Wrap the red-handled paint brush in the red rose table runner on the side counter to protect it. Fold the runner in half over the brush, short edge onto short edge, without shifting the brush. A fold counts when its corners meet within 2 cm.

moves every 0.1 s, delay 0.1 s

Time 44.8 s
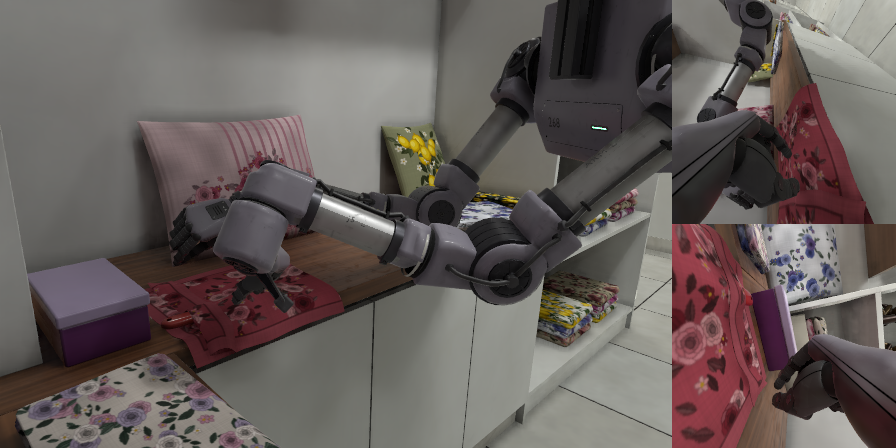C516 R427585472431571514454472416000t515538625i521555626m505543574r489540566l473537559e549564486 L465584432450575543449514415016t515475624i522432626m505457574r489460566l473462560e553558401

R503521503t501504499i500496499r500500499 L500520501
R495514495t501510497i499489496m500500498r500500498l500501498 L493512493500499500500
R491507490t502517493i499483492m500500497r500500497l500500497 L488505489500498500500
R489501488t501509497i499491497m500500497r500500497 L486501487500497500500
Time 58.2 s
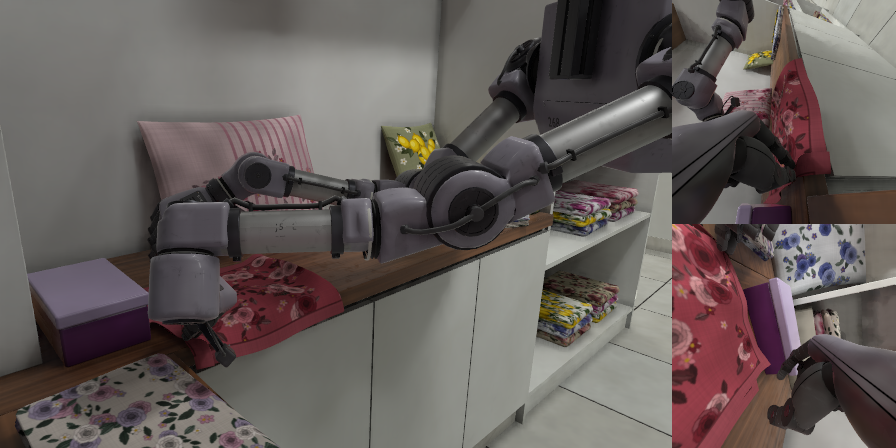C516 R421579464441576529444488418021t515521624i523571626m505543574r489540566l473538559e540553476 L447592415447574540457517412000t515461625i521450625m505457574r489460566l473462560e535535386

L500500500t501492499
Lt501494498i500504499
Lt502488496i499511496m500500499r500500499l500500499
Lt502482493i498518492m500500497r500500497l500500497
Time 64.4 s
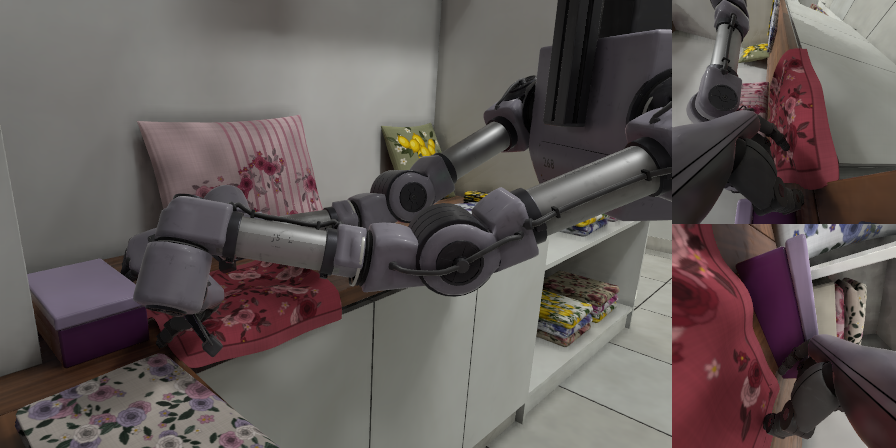C516 R412593455452576544424489436035t515511625i524580626m505543574r489540566l473538559e530552469 L441593418445576536458513410035t515488624i524419626m505456574r489460566l473462559e533550390

R500507500 L499507500
Rt502501500
Lt503502500
Rt504502500
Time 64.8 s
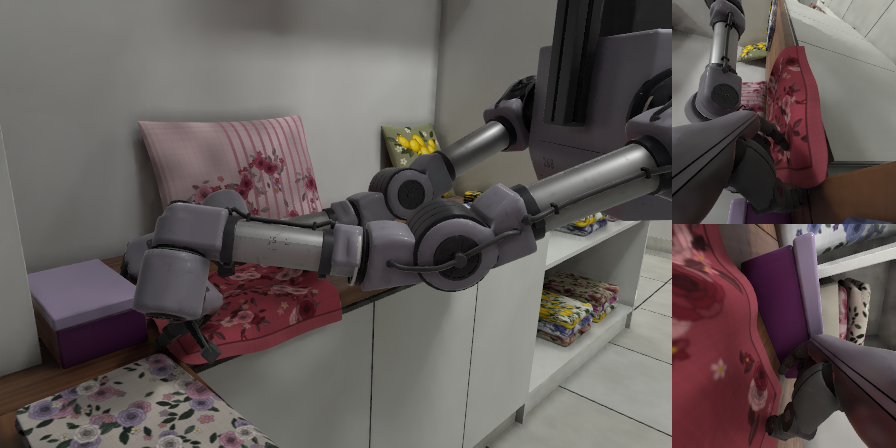C516 R411594455452576544424489436036t512510624i524581626m505543574r489540566l473538559e529551469 L440594417445575536458512410034t513487624i524419626m505456574r489460566l473462559e533549389

R501505501t505502500 Lt504502500
Rt506502500 Lt504502501
Lt505503501i500500499
Rt505503501i500498500 Lt504499501i500502500
R503505502t503506501i499495500 L503505501501501499500t502496500i499505500
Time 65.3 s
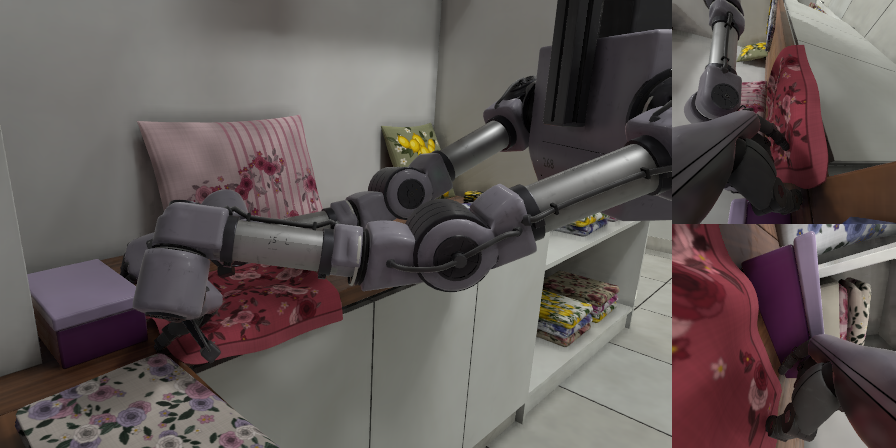C516 R411594455452576544424489436037t512510624i524581626m505543574r489540566l473538559e529551469 L440594417445575536458512410034t513487624i524419626m505456574r489460566l473462559e533549389

R504505503499499501500t503505501 L504505502
R504505504i500495500 L504505504502501498500t502496500i500505500
R504505504499499501500i499495500 L505504505502501498500t502496500i499505500
R504505504498499501500t503503500i500495500 L504504504502502499500t503496500i500505500
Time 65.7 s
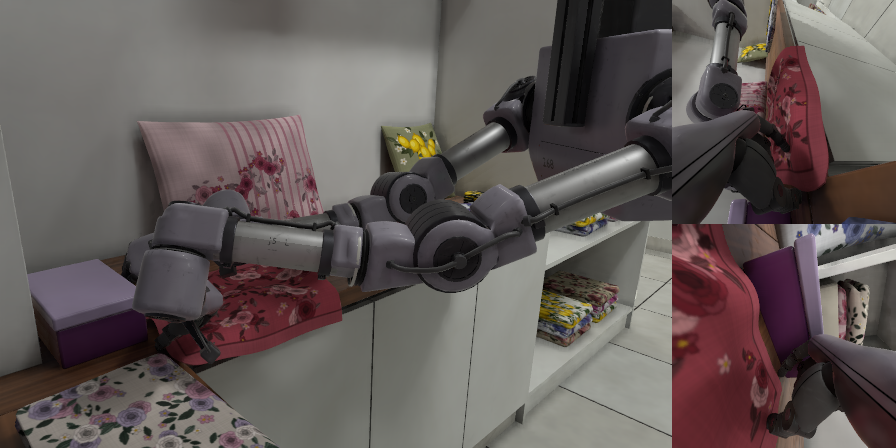C516 R412594455451575543425488435031t512514624i523576626m505543574r489540566l473538559e530553469 L441594418445575537458513410031t512486624i523423626m505456574r489460566l473462559e533549389

R505505504t503504500i500494500 L505504504502502499500t503495500i499506500
R505506505499499501500t503504500i500494500 L505504504502501498500i499506500
R505506504499499501500t503504500i500494500 L505504504502501498500t503495501i499506500
R505505505499498501500t503504501i500494500 L505505504t503495500i499506499
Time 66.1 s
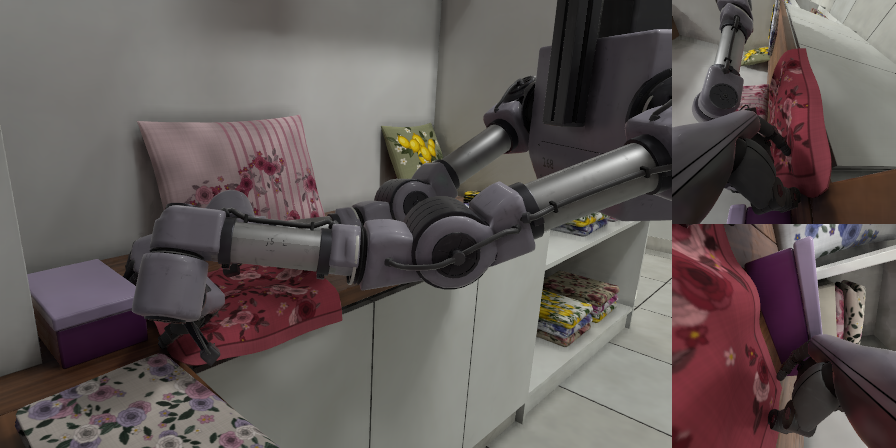C516 R412594456449575542426486435023t512518624i522569626m505543574r489540566l473538559e532557470 L441594419446575539456515411027t512485624i523429626m505456574r489460566l473462559e532548389

R505505505t503504501i500494500 L504505504502502499500t503494500i499507499
R504506505499499501500t503504501i500494500 L505505505502502498500t504493500
R504506504498499501500t502505500i499494500 L505504504502502498500
R505506504498498501500t502505500i499494500 L505504504t504494500i500504500
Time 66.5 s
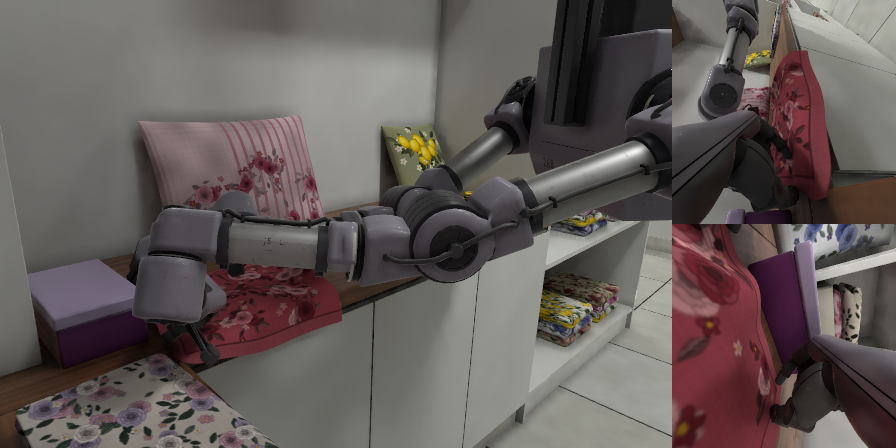C516 R413594457447575540427484433014t513524624i522562626m505543574r489540566l473538559e534560470 L442594420448574542455517413021t511482624i522435625m505456574r489460566l473462559e531546389

R505506505499498501500t502506500i499493499 L505504504t504494500i500504500
R505505505499498502500t502506500i499492499 L506504505501500499500t504493500i500504500
R505505505499498501500t502506500i499492499 Li500505500
R505505504t502506500i500497499 L505504504t503494500
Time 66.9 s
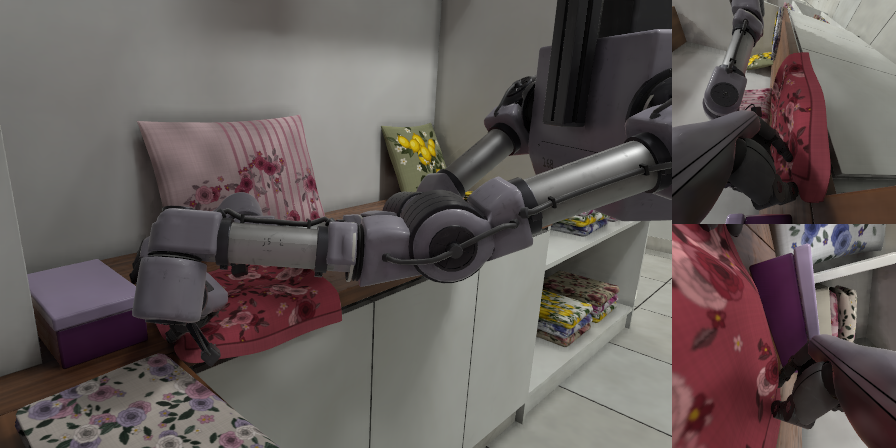C516 R414594458444574538429481432007t513529624i521559627m505543574r489540566l473538559e536563471 L442594421448574543454518413015t512477624i522439625m505456574r489460566l473462559e532547389

R505505504499499500500t502506500 L505503504t503493500i499505500
R505505504t502506500 L505503504t503493500i500505500
R505504504t502507500 L505503504t502493500i499505500
Rt502507499 Lt502493500i500506500
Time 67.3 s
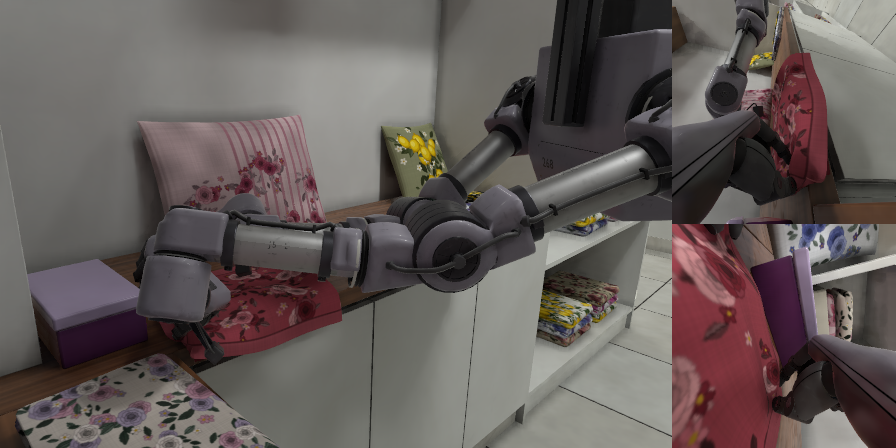C516 R415594459443574536430479431003t513534625i522561627m505543574r489540566l473538559e538565471 L443594422448574543454519413007t513472625i521444626m505456574r489460566l473462559e533550390

Rt501507499 Lt502492499i500506499
Rt501508499 Lt501492499i499507498
Lt501493500i499505499
Rt501507500 Lt501495500i500502500
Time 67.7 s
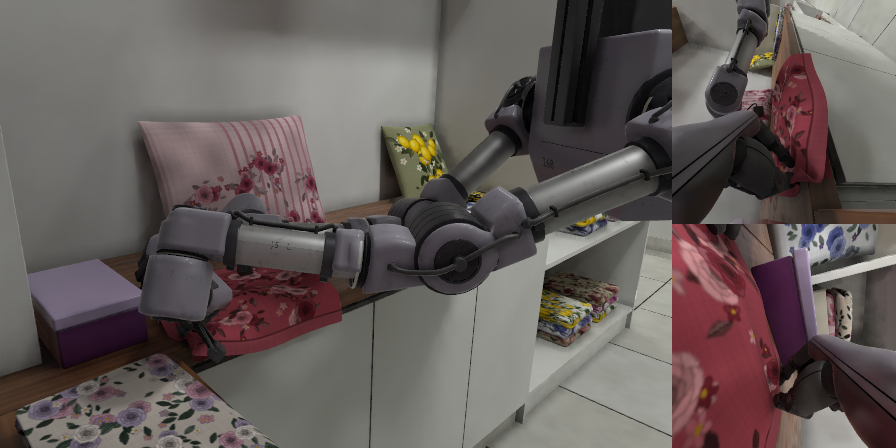C516 R416594460443574536430479431000t514538625i522561627m505543574r489540566l473538559e538566471 L444594423449574543454519413000t514466625i521448626m505456574r489460566l473462559e533551390

Rt501506500 Lt501495500
L502504500t501493500
Rt502507497i499489497m500500499
Rt503514494i499481494m500500497r500500498l500500498 Lt500493500
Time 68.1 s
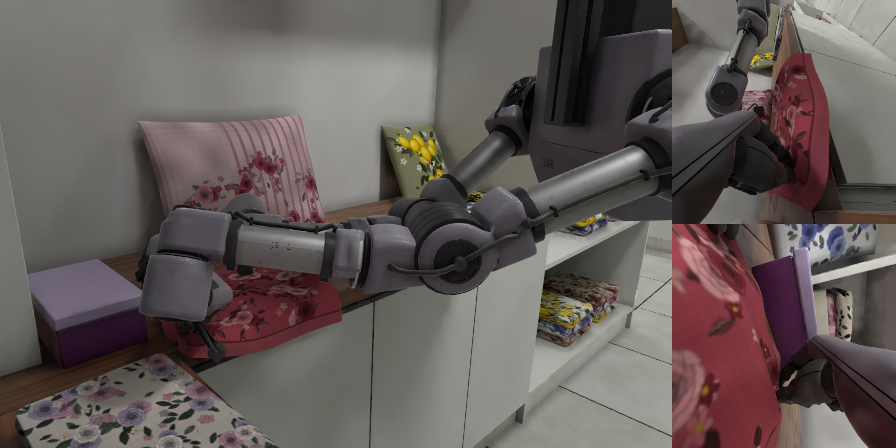C516 R416594460443574536430479431000t514544625i521559627m505543574r489540566l473538559e538566471 L444594423449574544454519413000t515460625i521448626m505456574r489460566l473462559e533551390

Rt503519491i498476490r500500497 Lt501495498i500505498
Rt503519491i498478489m500500497r500500497l500500497 L502502501i500506498m500500499r500500499
R503501501t504518492i498480490m500500497r500500497 L502498501t500507500i500496501
R503498501t505517493m500500497r500500497l500500498 L502493500t501518500i502480501m500500499r500501500
